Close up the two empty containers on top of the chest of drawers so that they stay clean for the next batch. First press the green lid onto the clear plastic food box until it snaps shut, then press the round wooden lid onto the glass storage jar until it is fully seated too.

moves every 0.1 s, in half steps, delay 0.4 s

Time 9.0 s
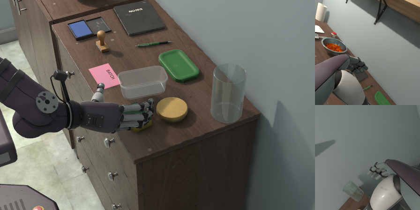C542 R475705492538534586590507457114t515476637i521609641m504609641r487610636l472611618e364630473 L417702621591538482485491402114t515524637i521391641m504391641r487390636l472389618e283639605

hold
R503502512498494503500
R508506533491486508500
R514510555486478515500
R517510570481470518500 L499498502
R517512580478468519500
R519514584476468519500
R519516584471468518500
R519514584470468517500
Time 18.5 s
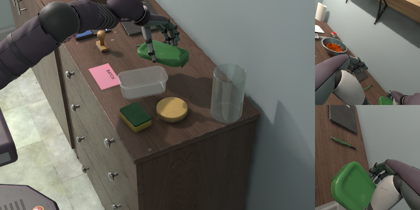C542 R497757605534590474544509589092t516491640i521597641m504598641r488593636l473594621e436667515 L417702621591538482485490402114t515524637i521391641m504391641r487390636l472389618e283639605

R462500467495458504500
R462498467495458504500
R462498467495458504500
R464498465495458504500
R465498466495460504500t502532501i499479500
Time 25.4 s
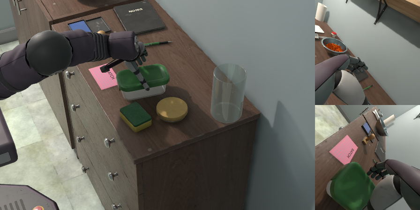C542 R482762585537592510473501596114t515477638i521607641m504608640r487609636l472608620e435665481 L418702621591538482485490402114t515524637i521391641m504391641r487390636l472389618e283639605

R526490469501534498500e470464520
R519496472500530500500e492492494
R520498470500532500500e509514472
R527496468500536500500e516524465
R532494464501540498500e514522468
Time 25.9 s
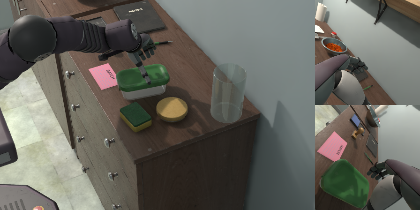C542 R488754579539592501497501600114t515477638i521607641m504608640r487609636l472608620e427654486 L418702621591538482485490402114t515524637i521391641m504391641r487390636l472389618e283639605

R535492464501544498500e510518477
R536494462501544498500
R536494462500544497500
R536494459498542499500
R533494462498542499500
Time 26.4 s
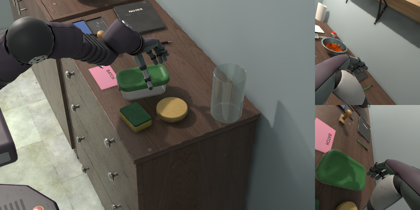C542 R495754571538592489526501597114t515477638i521607641m504608640r487609636l472608620e429657480 L418702621591538482485490402114t515524637i521391641m504391641r487390636l472389618e283639605

R532494464500540497500
R526496472501532498500
R518496479500522500500
R508496489500512500500
hold
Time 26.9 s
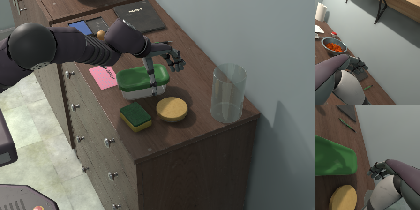C542 R502753562534592478553501585114t515477638i521607641m504608640r487609636l472608620e429659480 L418702621591538482485490402114t515524637i521391641m504391641r487390636l472389618e283639605

hold
hold
hold
hold
hold
